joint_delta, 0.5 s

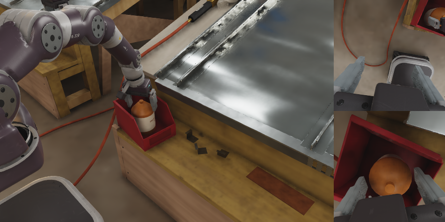R joints -26 73 17 49 0 29 0, 566 53 423, 19 9 -98, 44 -90 0, 94. L joints 13 13 16 99 0 51 -13, 430 276 724, 0 0 -100, 0 -100 0, 94. Torso joints 391. Camera 25 -685 1051, 54 60 -59, 71 -70 -5

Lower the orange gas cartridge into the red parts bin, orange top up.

R500355510589500550500500
